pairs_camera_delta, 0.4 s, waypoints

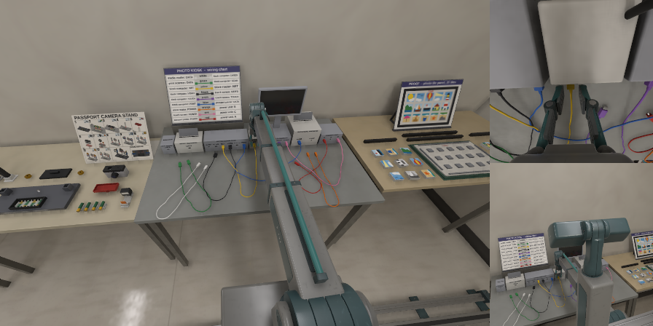R 60 -116 1122, 0 66 76, 100 -7 6, 26. Base. Camera 1659, 0 -68 -73

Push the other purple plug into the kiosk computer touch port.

position x=+92 y=+65 z=-74 rotation rx=+0.1 ry=+12.6 rz=+13.8 grip=+5 | base forward=+0 left=+0 turn_left=+0.0
